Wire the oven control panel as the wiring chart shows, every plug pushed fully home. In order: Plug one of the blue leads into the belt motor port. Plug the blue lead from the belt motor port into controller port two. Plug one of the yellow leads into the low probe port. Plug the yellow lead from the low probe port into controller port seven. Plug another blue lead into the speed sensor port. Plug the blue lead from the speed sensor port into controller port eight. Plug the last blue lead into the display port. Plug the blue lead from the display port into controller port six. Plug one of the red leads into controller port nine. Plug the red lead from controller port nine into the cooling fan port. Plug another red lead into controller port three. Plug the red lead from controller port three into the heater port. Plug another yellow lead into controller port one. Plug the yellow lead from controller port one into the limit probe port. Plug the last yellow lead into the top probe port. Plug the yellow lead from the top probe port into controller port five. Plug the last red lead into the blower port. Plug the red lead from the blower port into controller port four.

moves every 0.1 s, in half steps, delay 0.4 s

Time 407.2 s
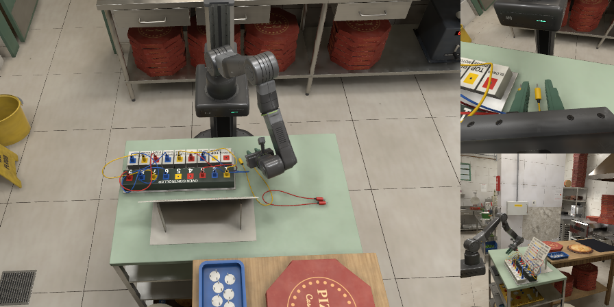C554 R518864511472559575593500536026e523756526

R499500503500500500500
R498504504
R496514509500498500500
R493524513500496500500
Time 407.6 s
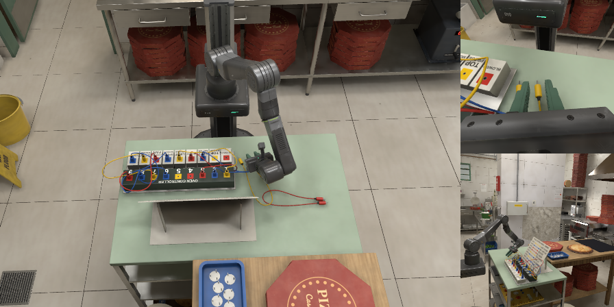C554 R517869511471557577593500536026e525762523

R493532513500496500500
R493534513
R496532509
R498526505
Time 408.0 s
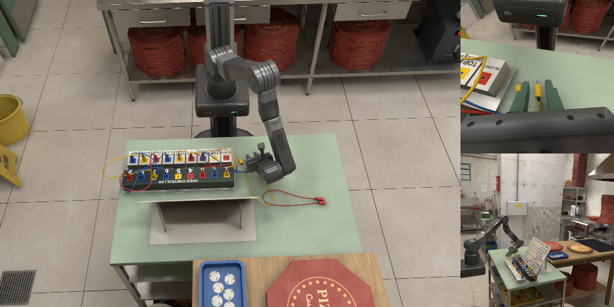C554 R517871512470557576593500536026e525762522

R498518501
R498510501
hold
R499500503500498500500
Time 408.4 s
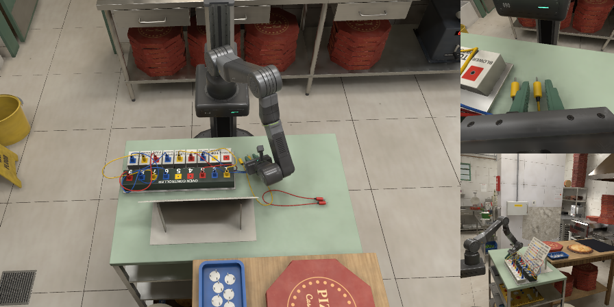C554 R516878514469557576593500538026e527767520

R499500503500498500475
hold
R497498502
hold
